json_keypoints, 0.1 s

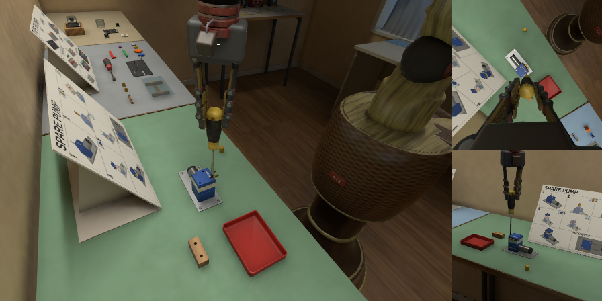R 619 -115 262, 0 0 -100, -77 64 0, 31. Camera 835 240 533, -44 -62 -66, -85 53 6
{"arm": {"points": [618.7, -115.5, 382.3, 638.7, -131.4, 262.3, 599.6, -98.8, 262.3]}}

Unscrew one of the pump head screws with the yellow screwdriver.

{"arm": {"points": [619.7, -116.3, 380.8, 629.7, -117.6, 260.8, 609.9, -113.8, 260.8]}}
